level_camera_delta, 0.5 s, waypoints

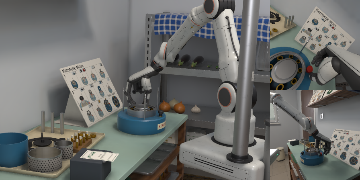R 27 514 2075, -1 100 0, -92 -1 39, 34, tips 21 37 177, 33 93 178, 9 93 178, -14 57 94, -31 56 85. Base. Camera 607, 0 21 98, 100 -2 0

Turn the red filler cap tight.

R499500487500500500486t504504500i500500500r500501500l500500500 B500500500
